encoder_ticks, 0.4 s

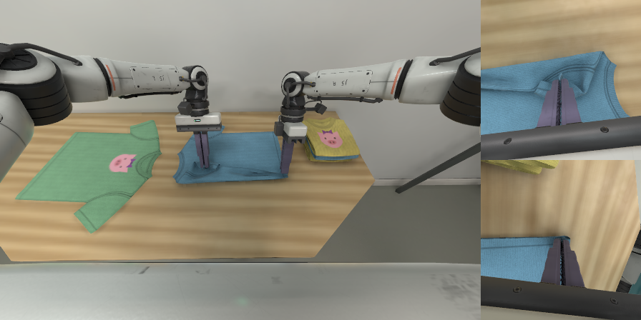R joints 96 22 -118 73 -58 86 -48, 438 -149 806, -42 -1 -91, -91 -3 42, 3. L joints 95 14 -118 61 -53 90 -139, 456 121 812, -47 -2 -88, -3 100 0, 4. Torso joints 303. Base. Head 0 54. Camera 143 0 1263, 59 0 -81, 0 -100 0
3144,2294,706,2882,1386,3023,1497,3,3125,2211,701,2744,1446,3066,461,4,303,0,0,2048,2048,2663

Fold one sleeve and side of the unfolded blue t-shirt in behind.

3159,2311,704,2925,1361,2988,1521,24,3120,2205,702,2726,1446,3072,454,31,303,0,0,2048,2049,2663
